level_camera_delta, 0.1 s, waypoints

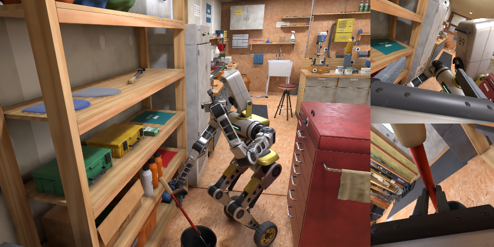R -61 1040 1319, -1 20 -98, -82 55 12, 17. L 150 368 1353, 0 7 100, 99 -13 1, 110. Camera 1539, -1 34 94, 100 2 0

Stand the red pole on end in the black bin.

R500530500500500500483 L500530500
